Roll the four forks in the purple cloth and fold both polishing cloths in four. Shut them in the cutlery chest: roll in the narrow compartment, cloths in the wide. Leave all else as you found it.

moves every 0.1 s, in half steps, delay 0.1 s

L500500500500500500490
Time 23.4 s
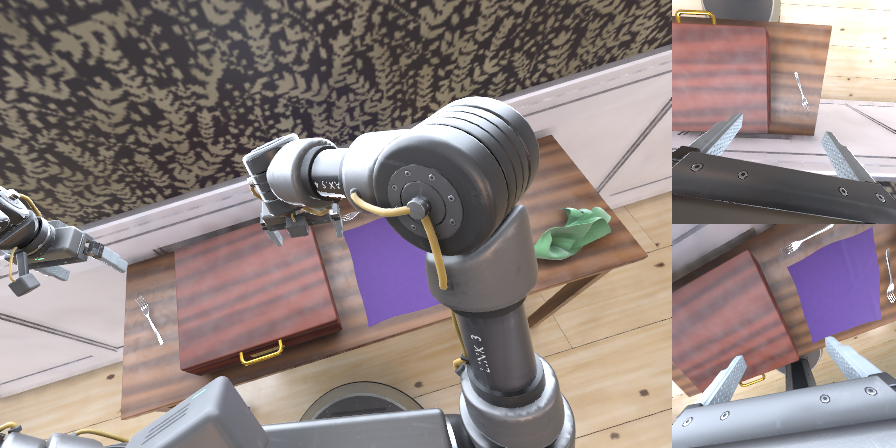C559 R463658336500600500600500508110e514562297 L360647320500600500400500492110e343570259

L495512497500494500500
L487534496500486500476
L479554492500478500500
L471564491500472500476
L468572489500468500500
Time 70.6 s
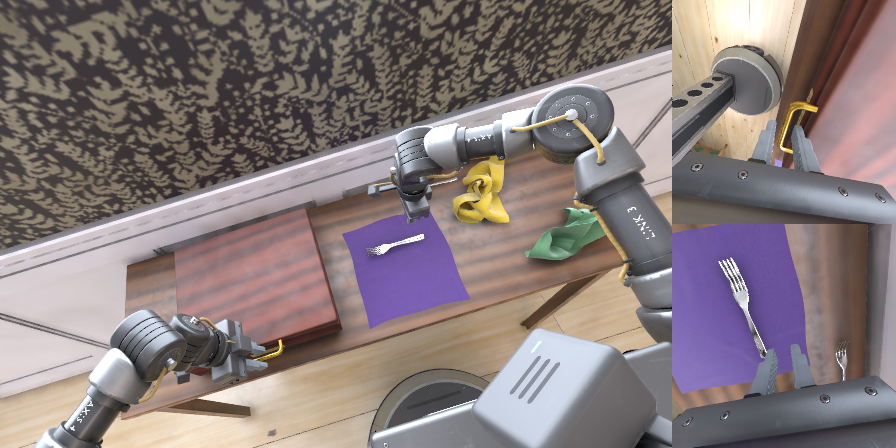C559 R520707376498600506476493597021e575614353 L430702287535594502473508596023e381629231

R562494583510500503500 L504510500
R554496572510500503500 L504508500
R548500563508500502500 L503504499
R537506553508500502500e520502505
R528516544
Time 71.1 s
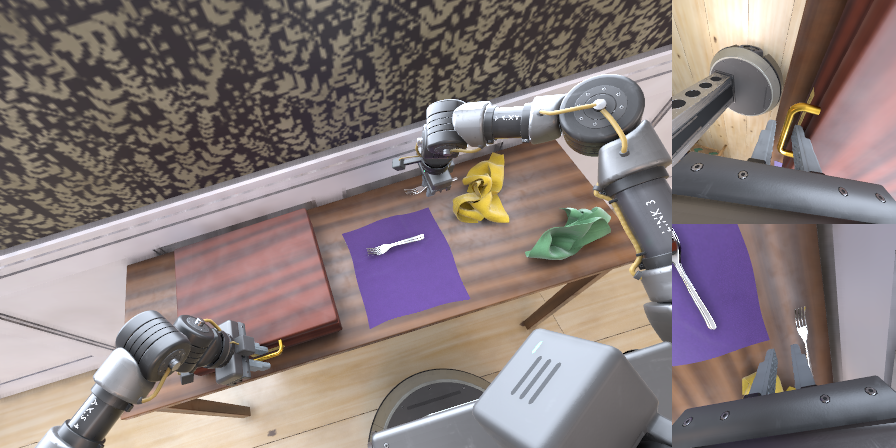C559 R533707394497599513475486596021e584614355 L430703287535594502473508596023e381629231

R524526538504500500500
R522534533504500502500
R517534528504500502500 L500502500
R514528522
R507518512
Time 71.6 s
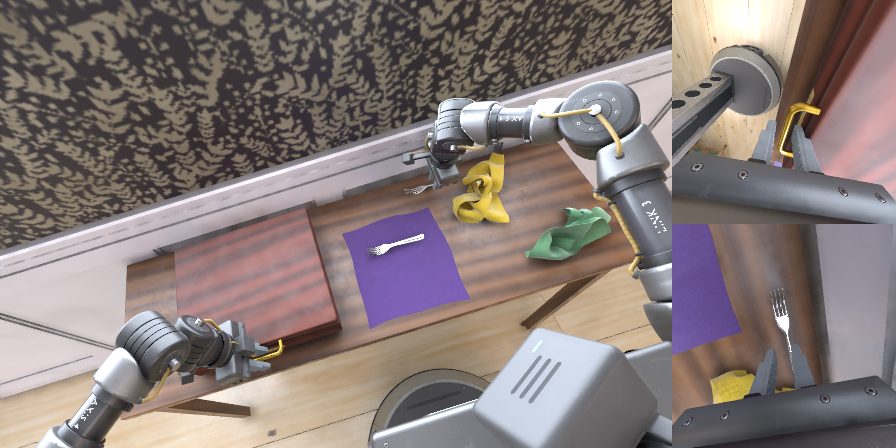C559 R537714402496599516476483596021e586620357 L430703287535594502473508596023e381629231

hold
hold
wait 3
R498498499
hold
hold
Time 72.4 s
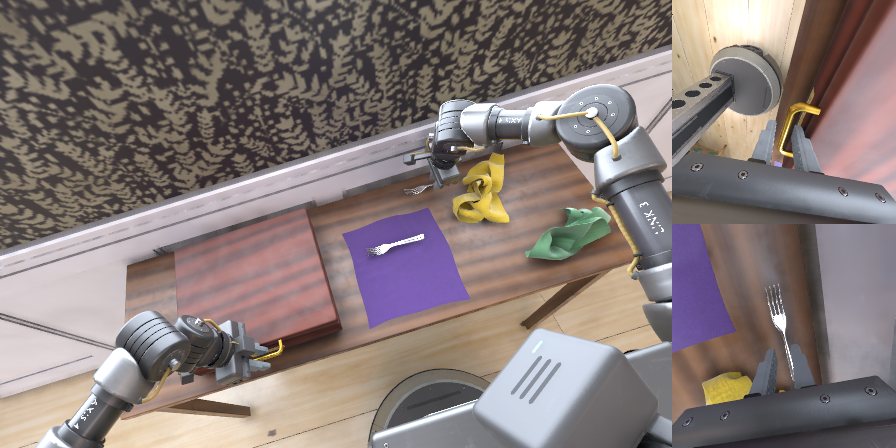C559 R538715403496599516476483595021e586620357 L430703287535594502473508596023e381629231

hold
R499508502 L500502500500500500497
R498514504 L500502500500500500495
R498522504
R498522504502500501497 L501504498498500499496
R498520504
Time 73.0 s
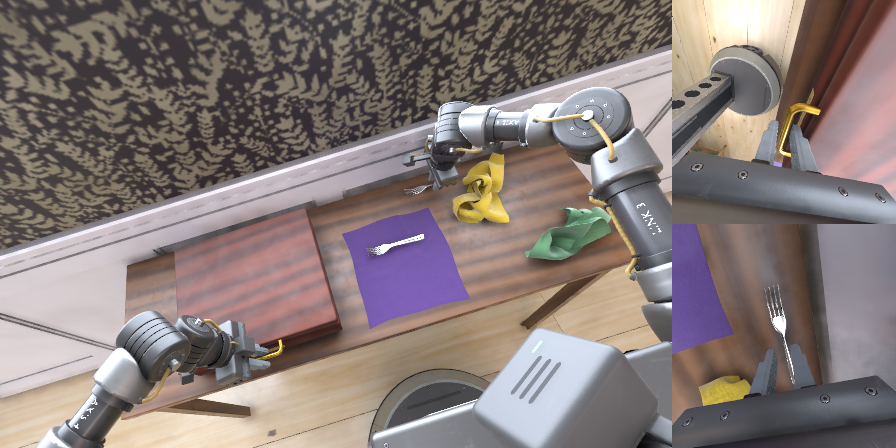C559 R537718403496599516476483595021e585623357 L430704287535594502473508596015e381629231

R498516504
hold
hold
hold
hold
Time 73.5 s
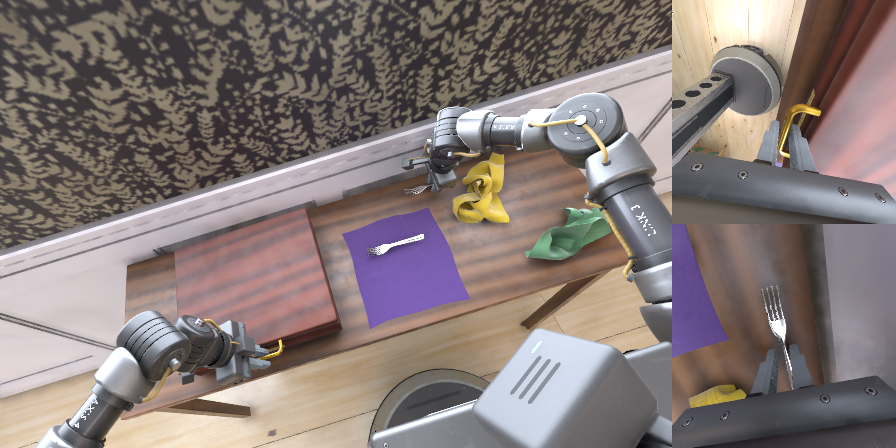C559 R537721404495598517476482595017e584625357 L430704287535594502473508596015e381629231

hold
hold
R500502500
hold
R502504501
hold
hold
R502504501500500500492 L501500503500500500493
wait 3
L501498498
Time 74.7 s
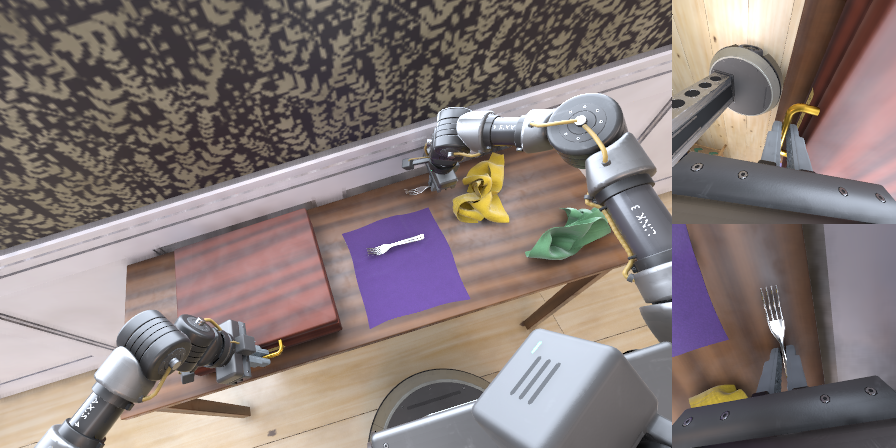C559 R537721404495598517476483595009e584625358 L430704288535594502473508596009e381629232

R500502500500500500491 L501498498500500500495
L501498498500500500495
hold
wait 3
R499490497 L499494497
R500480496 L499488497
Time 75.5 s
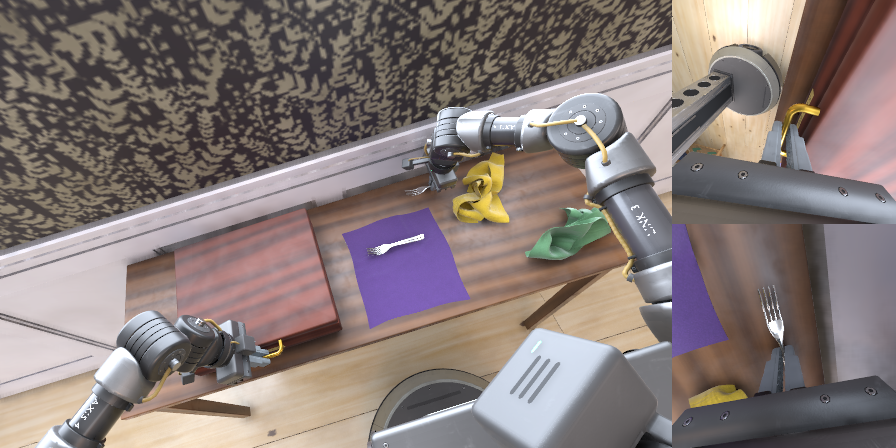C559 R537721404495598517476483595005e584625357 L430704288535594502472508596008e381629231

R502468492 L500482500
R503464490 L500478500503502499500
R503462488 L500476500
R502468486 L499474502504502500500
R494470475496500498500 L499468502
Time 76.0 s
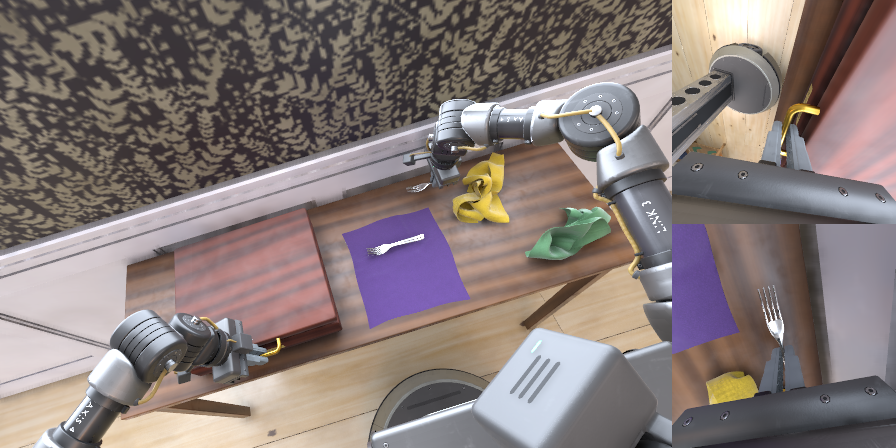C559 R537713401495598517476482595005e587619357 L430699288535594503472507596008e381628230

R480474459495500497500 L498462504504502502500
R458474440490500497500 L497456505504502502500
R443478428488500497500 L498452508504502500500
R435484422488500497500 L497448510506502501500
R436490421490500497500 L497446512506502501500
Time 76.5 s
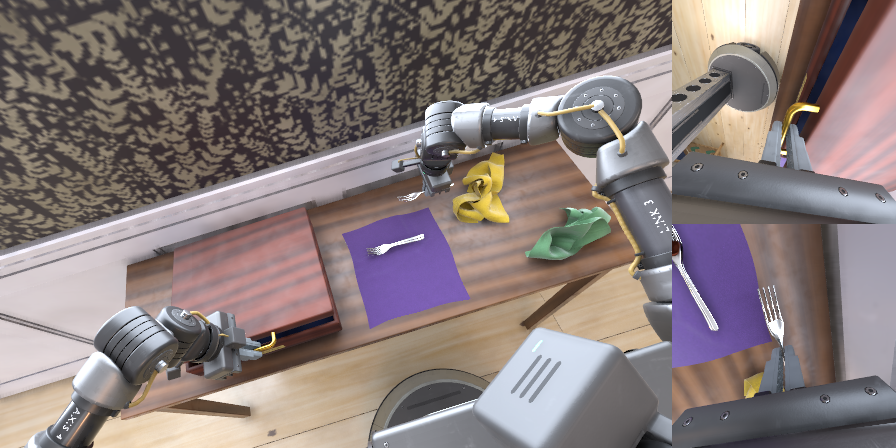C559 R527707387498600510475490596005e580615355 L430688290533594506472504596008e381625230

R442498421 L496446513508502502500
R444508422 L495446515508502502500e504476497
R447516421 L496444518511502501500e505472494
R450522425 L494444522513502502500e507468495
R459524438 L493444523514502502500e507470495
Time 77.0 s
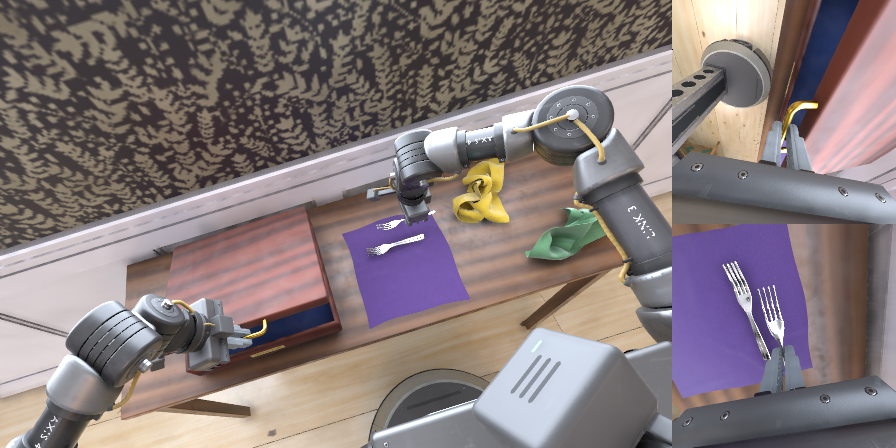C559 R513709367498600507475493597005e570616352 L429674294532594513472496596009e382619229

R471524455 L492446525513502504500e507468495
R482524473 L493446528513502504500
R489522486 L491444533516502503500
R494520495 L491442538520502505500
R497518496 L491446538520502505500
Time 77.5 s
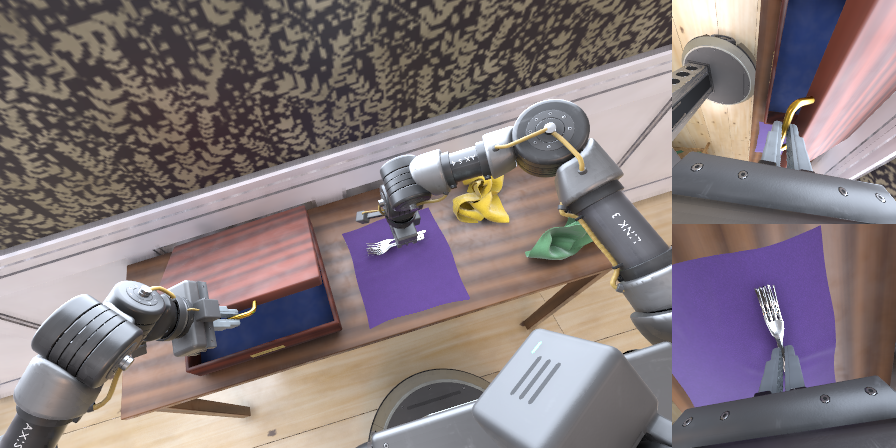C559 R509715360498600507475493597005e565620351 L427661301529593525472483595009e384612229

R497518496 L490454535518502504500
R498514499 L492464530514502502500
L495480520510502503500
L497492510
R500502500
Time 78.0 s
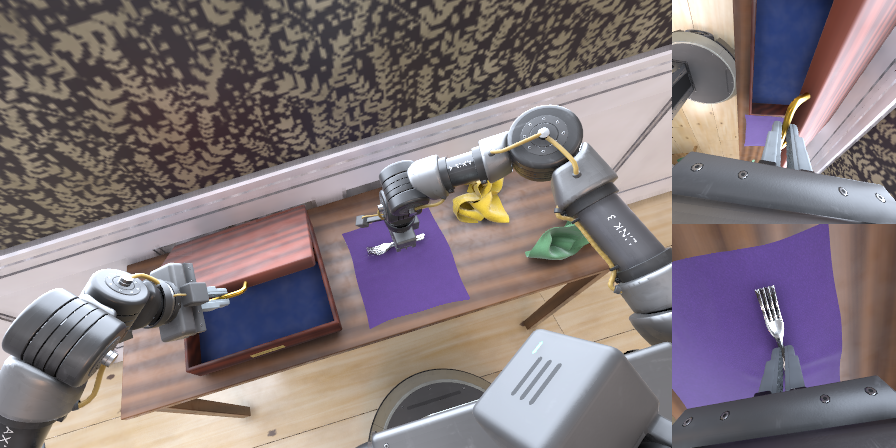C559 R508718360498600507475493597005e565622351 L425653306526590534473473593008e385610229

hold
hold
R500500500500498500510 L495488515506500501500
L492474530513500504500
L490462540520502505500
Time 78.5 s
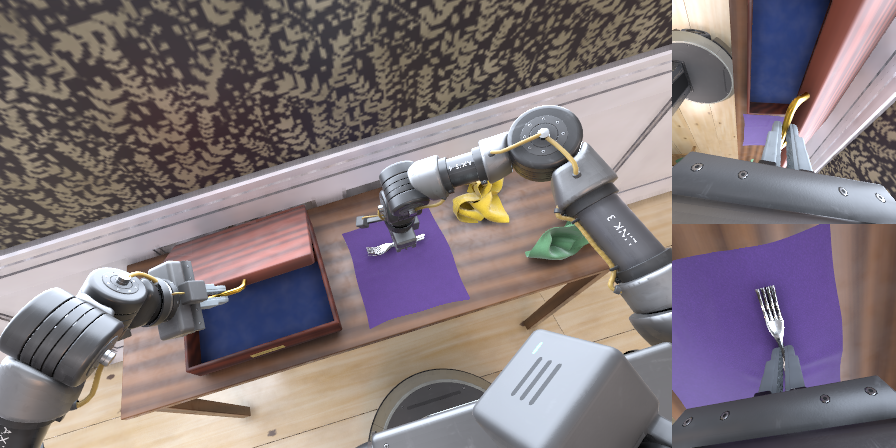C559 R508718359498600507474493596012e565622351 L424650309525589537474470592008e385609230

R499500502498502499508 L489458546522502506500
L488456548522502506500e506482501
R499500502500500500500 L487456549522500506500
L488460548522500506500
L488462548522500506500
